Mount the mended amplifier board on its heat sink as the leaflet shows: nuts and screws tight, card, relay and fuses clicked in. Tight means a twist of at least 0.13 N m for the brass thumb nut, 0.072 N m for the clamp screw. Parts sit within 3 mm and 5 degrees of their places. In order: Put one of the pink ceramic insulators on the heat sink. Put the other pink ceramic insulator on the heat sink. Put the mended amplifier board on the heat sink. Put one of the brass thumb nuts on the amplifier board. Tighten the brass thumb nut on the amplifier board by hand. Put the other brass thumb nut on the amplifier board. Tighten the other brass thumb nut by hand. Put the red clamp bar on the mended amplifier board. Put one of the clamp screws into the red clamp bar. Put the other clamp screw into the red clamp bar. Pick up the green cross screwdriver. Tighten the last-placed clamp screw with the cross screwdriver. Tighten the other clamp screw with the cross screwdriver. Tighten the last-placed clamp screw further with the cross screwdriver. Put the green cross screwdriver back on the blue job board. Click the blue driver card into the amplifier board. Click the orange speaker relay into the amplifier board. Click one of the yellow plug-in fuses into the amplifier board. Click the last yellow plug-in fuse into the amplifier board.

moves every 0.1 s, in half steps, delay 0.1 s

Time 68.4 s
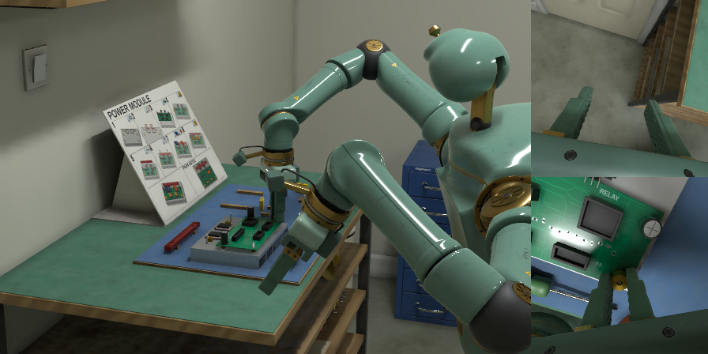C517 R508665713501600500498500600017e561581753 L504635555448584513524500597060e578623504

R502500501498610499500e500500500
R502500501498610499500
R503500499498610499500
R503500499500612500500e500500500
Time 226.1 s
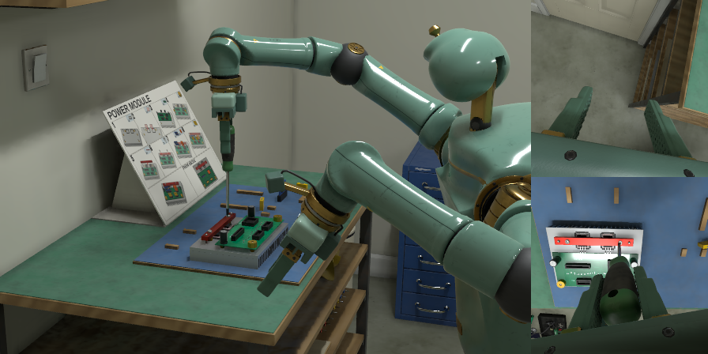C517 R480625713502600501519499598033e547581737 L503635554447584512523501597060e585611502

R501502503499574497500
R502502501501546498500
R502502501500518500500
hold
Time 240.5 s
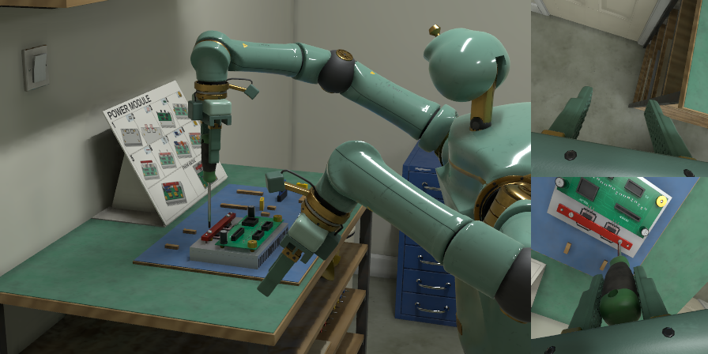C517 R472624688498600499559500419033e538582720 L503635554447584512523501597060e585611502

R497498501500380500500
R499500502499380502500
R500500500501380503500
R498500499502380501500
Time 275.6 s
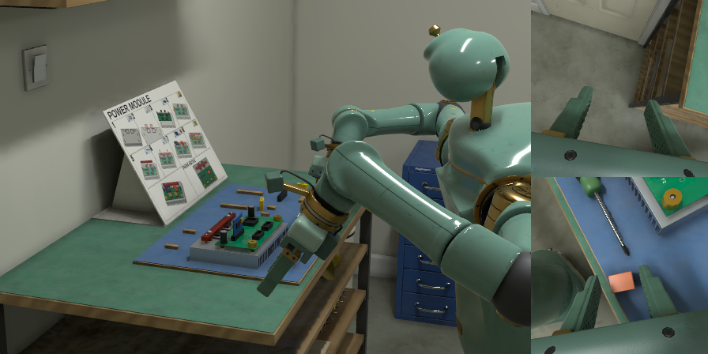C517 R534666717474587458416501555044e610621777 L503635554447584512523501597060e584612502

R502522501
R500512500
hold
R502500501
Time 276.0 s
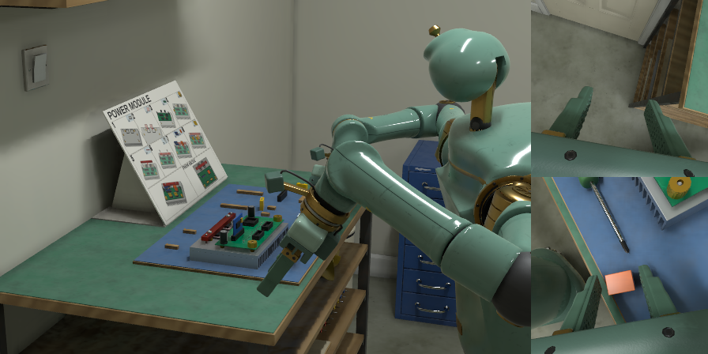C517 R534670717474587458416501555044e610621777 L503635554447584512523501597060e584612502

R502500501500498500475
hold
R500498500500500500500
hold
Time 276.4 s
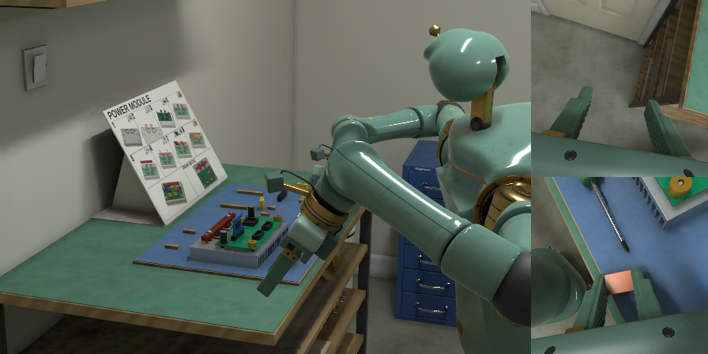C517 R534670717474587458416501554027e610621777 L503635554447584512523501597060e584612502

hold
hold
R500482500
R498464499500504500500
R487446496500512500500
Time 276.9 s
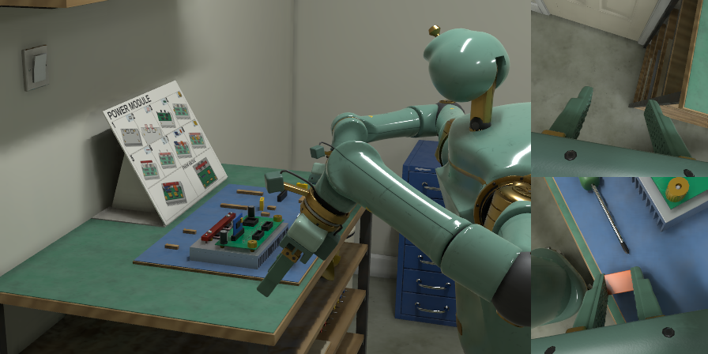C517 R533665717473587459418501557027e610621777 L503635554447584512523501597060e584612502

R472440490500524500500
R449452487500542500500
R434470484500556500500
R426480481499564502500
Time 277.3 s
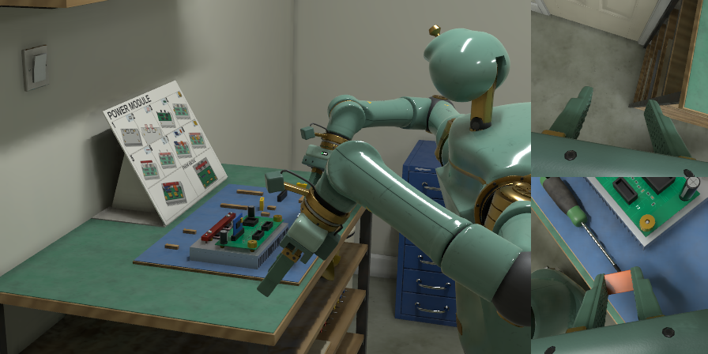C517 R524657715463587468436501577027e600617777 L503635554447584512523501597060e584612502

R426480481499566502500
R425480483501566503500e402460478
R427480484501566503500e401456469
R427480484501566503500e398454457
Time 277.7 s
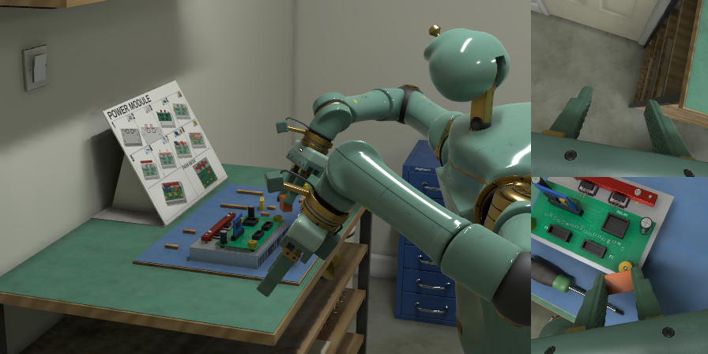C517 R506652711451587492485501599027e580609773 L503635554447584512523501597060e584612502

R429484485502566501500
R436490485502564501500
R446502486500556500500
R465518492500534500500
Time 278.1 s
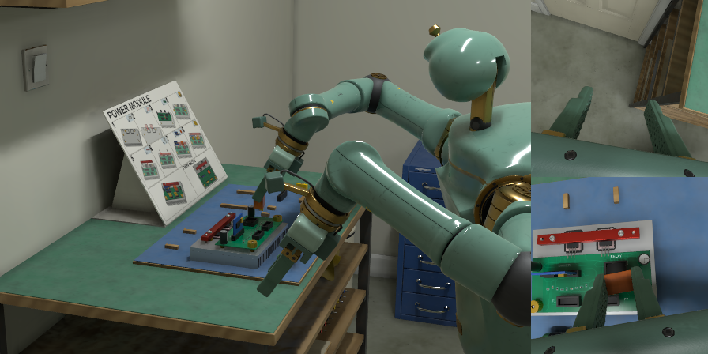C517 R493651708453587513527500596027e561602762 L503635554447584512523501597060e584612502

R485530499502514501500
R499522502
hold
hold
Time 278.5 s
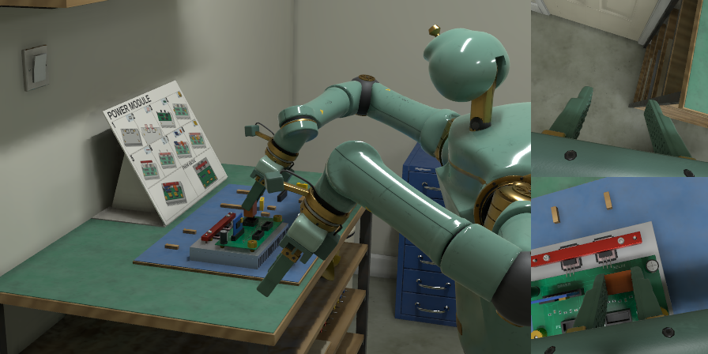C517 R492655708453587515530499595027e558603760 L503635554447584512523501597060e584612502

hold
R500506500
R500512500497500501500
R500514500
R502510501
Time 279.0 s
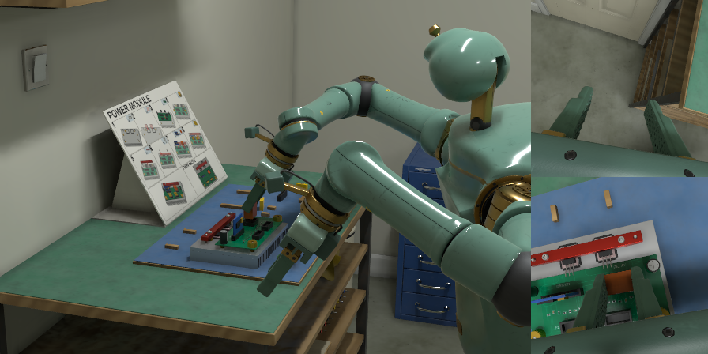C517 R492657708452587515530500595027e558604760 L503635554447584512523501597060e584612502

R502506501
hold
hold
R502504501
R502510501
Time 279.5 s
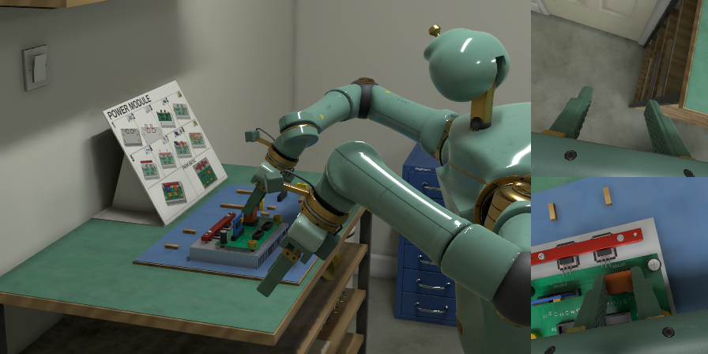C517 R492658708452587514530501595027e558605760 L503635554447584512523501597060e584612502

R502514501
R502514501
hold
R501514503501500498500
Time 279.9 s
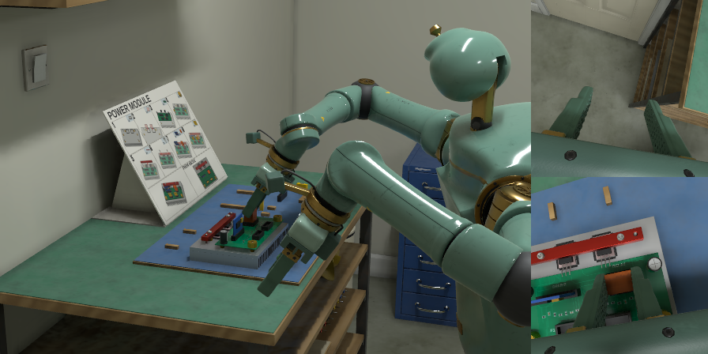C517 R492659707451586515530501595027e558605760 L503635554447584512523501597060e584612502

hold
hold
R501508503
R501504503
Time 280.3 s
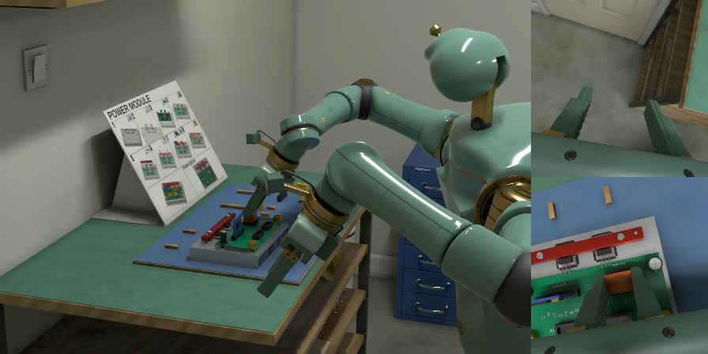C517 R492659707451586515530501595027e558605760 L503635554447584512523501597060e584612502

R501498503
R501496503
R501494503
hold
hold
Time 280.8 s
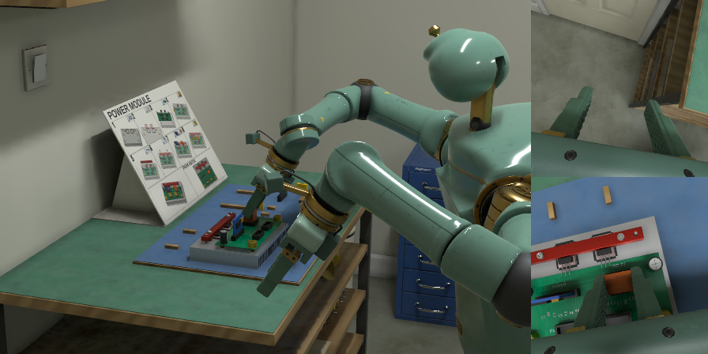C517 R492659707452586515530501595027e558605760 L503635554447584512523501597060e584612502

R501494503501500498510
R501494503501500498505
hold
hold
R501490498
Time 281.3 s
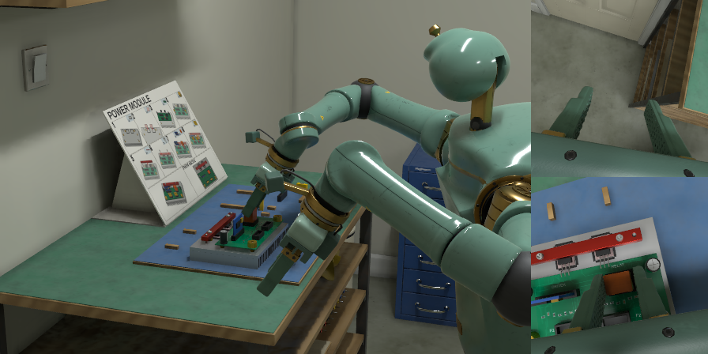C517 R492659708452587515530500595032e558605760 L503635554447584512523501597060e584612502

R501472498
R502464518499498502500
R505470548499494502500
R508486577499490502513
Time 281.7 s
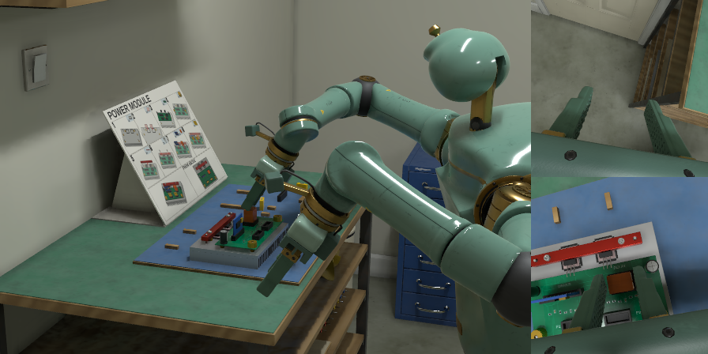C517 R492653710452586514529500596032e562604763 L503635554447584512523501597060e584612502

R510504596501488503500e580520550
R513514606501488503500
R513514606501488503500
R512514608501488503500
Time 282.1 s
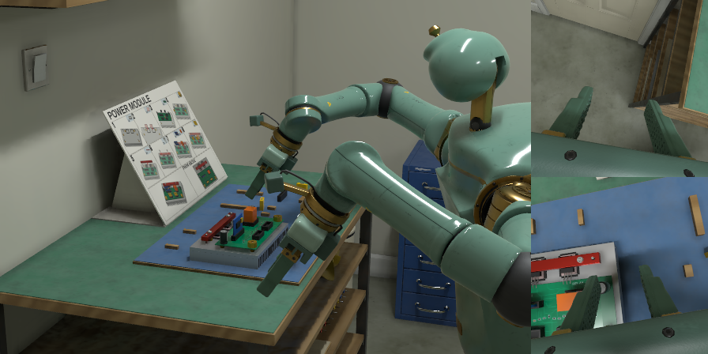C517 R494654730449586510520501598045e579610773 L503635554447584512523501597060e584612502

R510516607501488504500
R510516607501488504500
R512516601503488503500
R511518582501490503500
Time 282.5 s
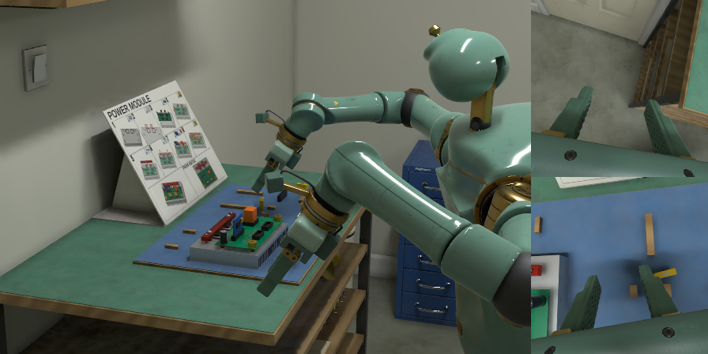C517 R496658753447584505511501599045e594615777 L503635554447584512523501597060e584612502

R506524551501494503500
R502520524
R502510507
R502502501
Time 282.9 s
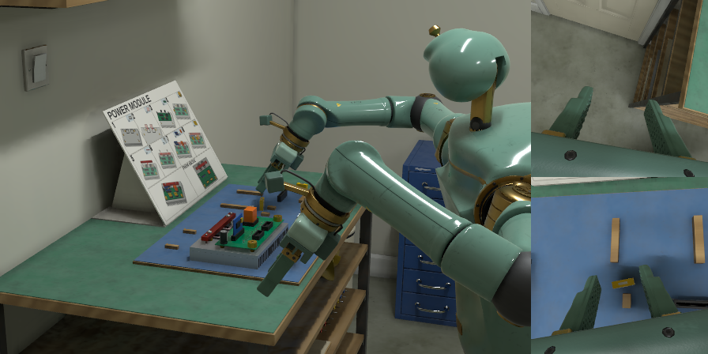C517 R497662762445584504507500600045e598617777 L503635554447584512523501597060e584612502

hold
R500498500
R500504500
R499516497
R499526497
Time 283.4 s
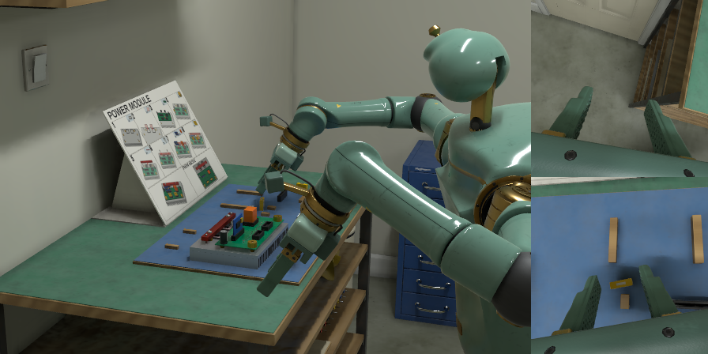C517 R497664762445584504507500600045e598617777 L503635554447584512523501597060e584612502

R501528498499502497500
R502524501
R502522501500500500500
R500516500
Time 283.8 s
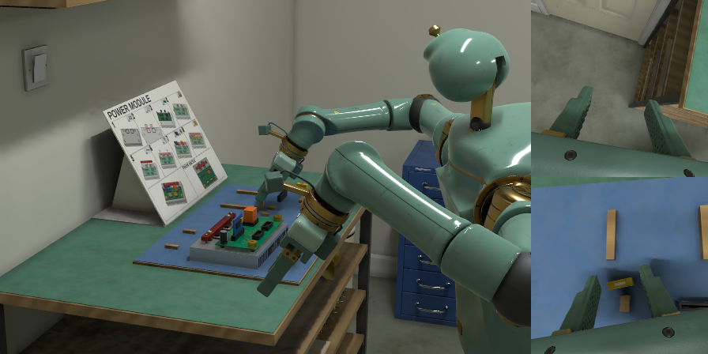C517 R497669762446584504508500600045e597618777 L503635554447584512523501597060e584612502

hold
hold
R503500499500500500475
hold
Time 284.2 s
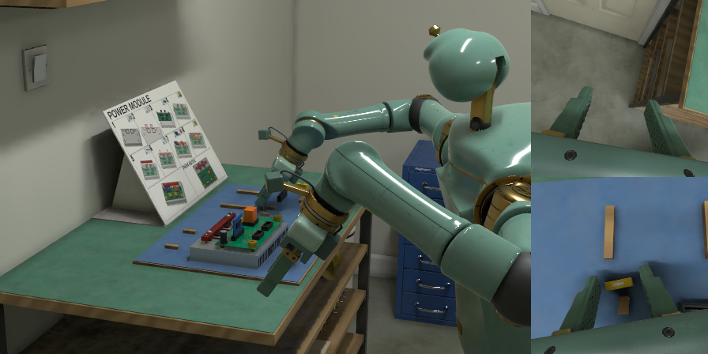C517 R497671762446584504508500600028e597618777 L503635554447584512523501597060e584612502

hold
R500498500
hold
R500498500500500500490
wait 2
R501482498
R502462494
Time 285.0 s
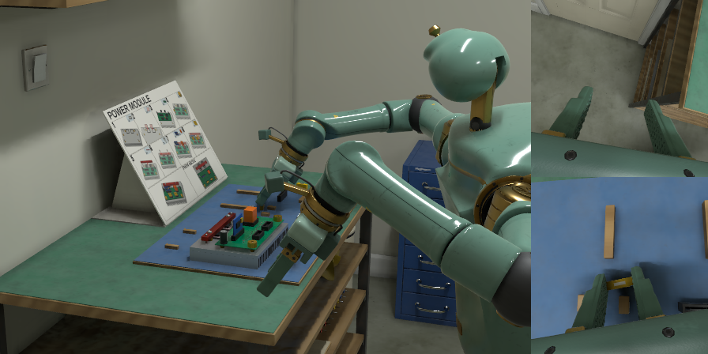C517 R497670762446584504508500600028e597618777 L503635554447584512523501597060e584612502

R503446478500502500500
R504444457500506500500
R503454429500508500500
R504468406500510500500
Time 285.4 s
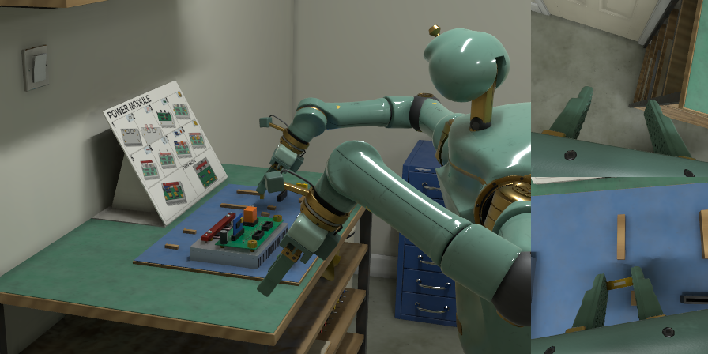C517 R497660756446584505510500599028e594616777 L503635554447584512523501597060e584612502

R506478394500510500500e448476491
R507482392500510500500e441468487
R509480393500512500500
R509482391498512499500
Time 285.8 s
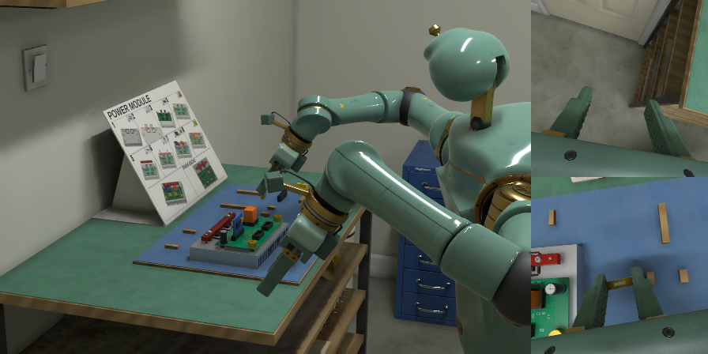C517 R499654731446584511520500598028e582610774 L503635554447584512523501597060e584612502

R507482391498510499500
R509484393500510500500
R508490399500510500500e417460447
R507502411500510500500
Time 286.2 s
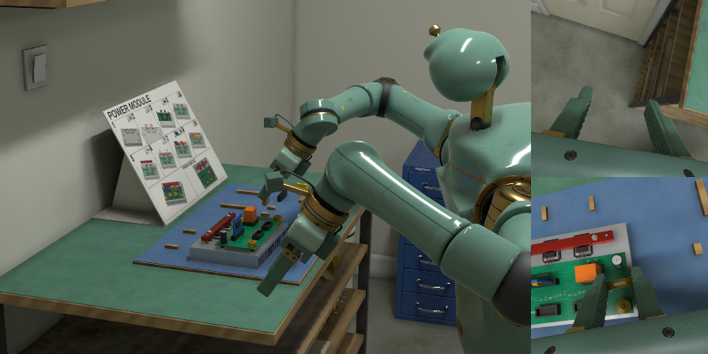C517 R500652711447584515527500596028e564603764 L503635554447584512523501597060e584612502

R504518444
R503530473
R502522494498500499500
hold
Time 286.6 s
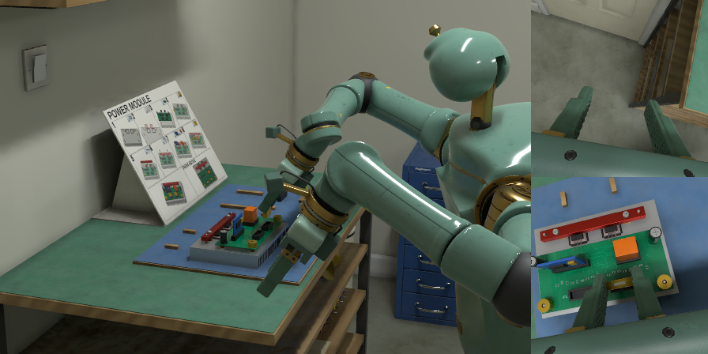C517 R501656701448584517530500595028e556602759 L503635554447584512523501597060e584612502

hold
hold
R500506500501500503500
R500512500501498503500
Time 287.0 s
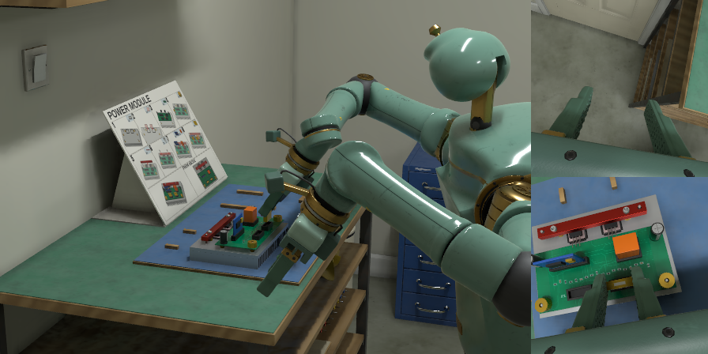C517 R501656701448584516531500595028e556602759 L503635554447584512523501597060e584612502

R500516500
R501514503
hold
hold
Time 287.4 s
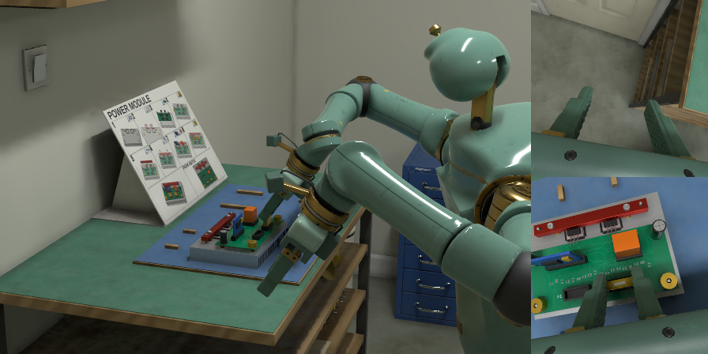C517 R501659701447583516529500596028e556604759 L503635554447584512523501597060e584612502

R500510500
R500516500
R501520503499500496500
R501522503
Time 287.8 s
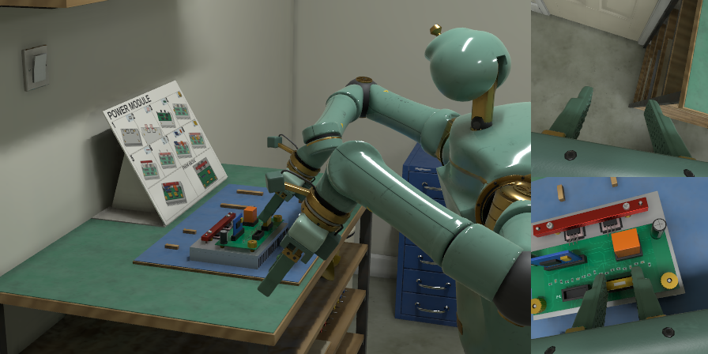C517 R501660701447583516530500596028e556604759 L503635554447584512523501597060e584612502

hold
hold
R502510501
R501506503
R501500503
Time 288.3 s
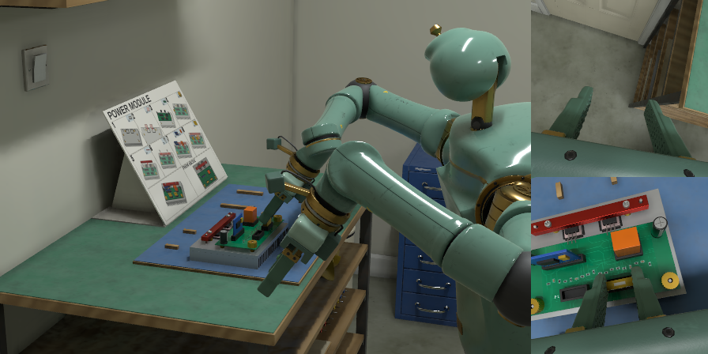C517 R501660701447583516529500596028e556604759 L503635554447584512523501597060e584612502

R501498503
R502496501
hold
hold
R502496501500500500510
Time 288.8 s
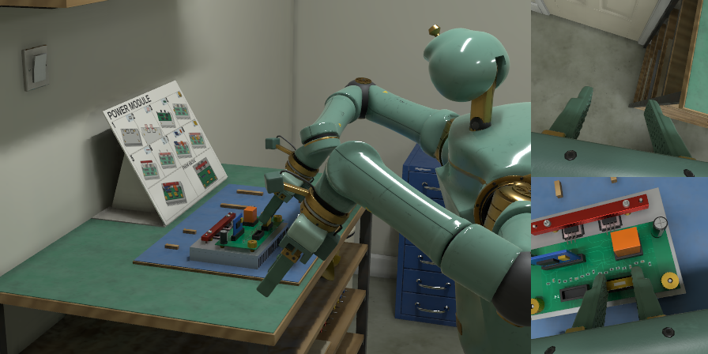C517 R501660701448584516529500596028e556604759 L503635554447584512523501597060e584612502

R502496501500500500506
hold
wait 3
R502498501
hold
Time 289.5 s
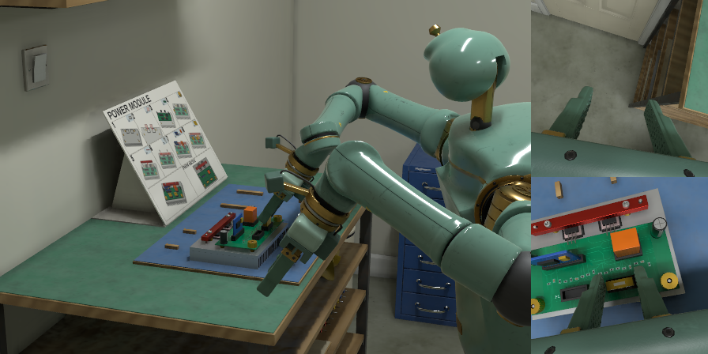C517 R501660701448584516530500596034e556604759 L503635554447584512523501597060e584612502

R500492500
R502476501
R506466515500502500500
R511468542500504500500
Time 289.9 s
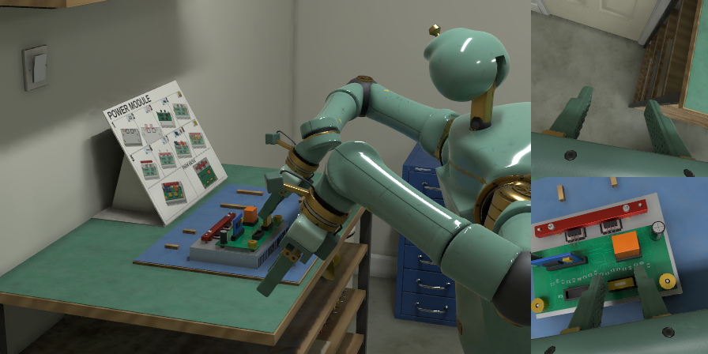C517 R501656702448584516530500595034e558603760 L503635554447584512523501597060e584612502

R517480569500504500491
R521494589500506500500
R523504601500506500500
R524506603502506501500
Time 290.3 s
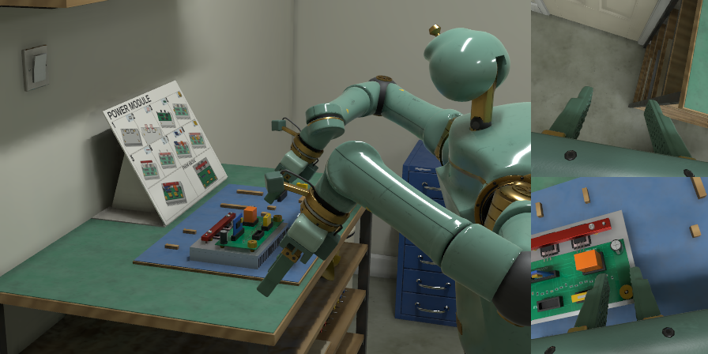C517 R505654719449584518533500594025e573606770 L503635554447584512523501597060e584612502

R524506603502508501500
R524506603502508501500
R524508603500508500500
R527508602500508500500
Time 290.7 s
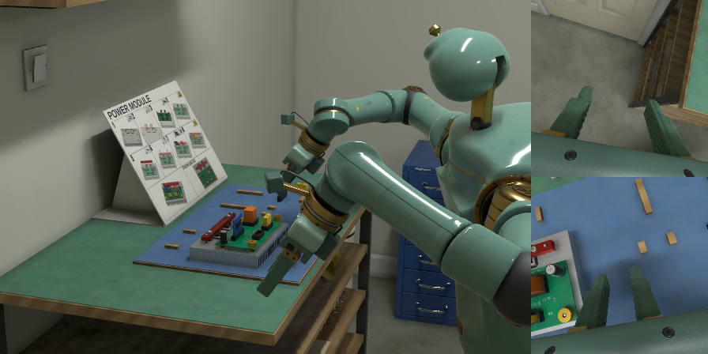C517 R510655741450584520538500592025e593614776 L503635554447584512523501597060e584612502

R525506601502506501500
R525506601502506501500
R525508601502508501500e565530496
R525506601502508501500e557532494
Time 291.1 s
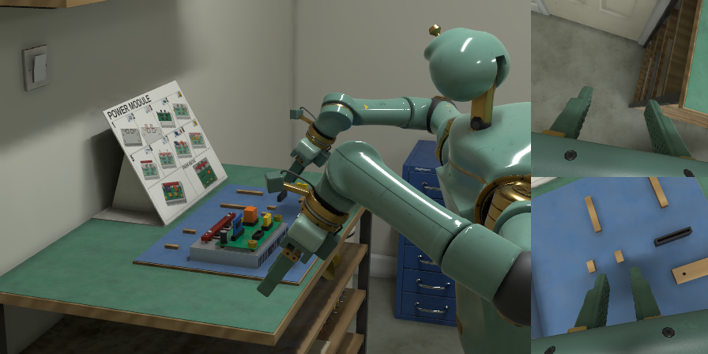C517 R515657763450584523542500591025e609620777 L503635554447584512523501597060e584612502

R525506601500506500500e546526494
R525506601500506500500e542520493
R526508599502508501500e532516494
R524506592502508501500e527512494
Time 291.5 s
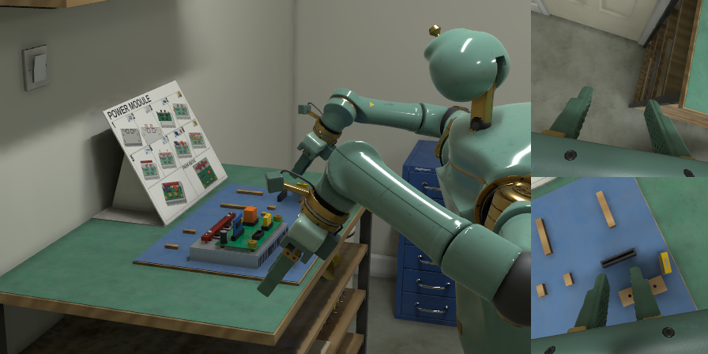C517 R520658784451583525546500589025e618625776 L503635554447584512523501597060e584612502

R518512572e514508496
R511518544
R506518521502502501500
R504510508
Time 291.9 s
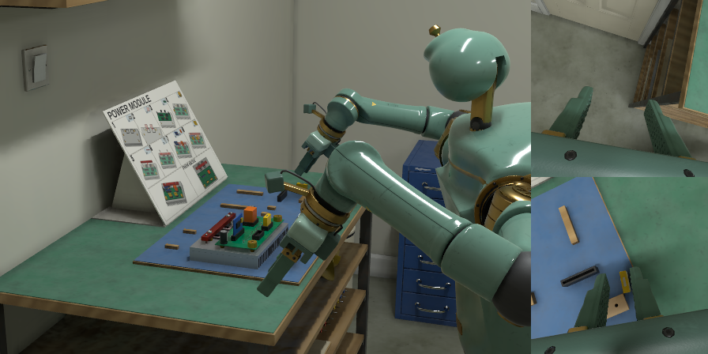C517 R523662795452583527549500587025e621627775 L503635554447584512523501597060e584612502

hold
hold
hold
R498510499
R497522497
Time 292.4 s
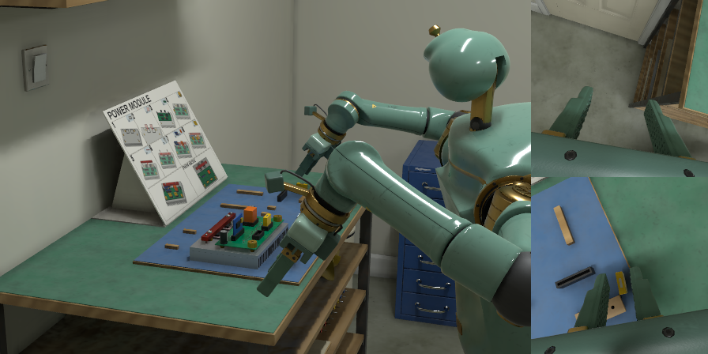C517 R522663795452583527549500587025e621627775 L503635554447584512523501597060e584612502

R499526497
R500526500
R500524500
R502520501
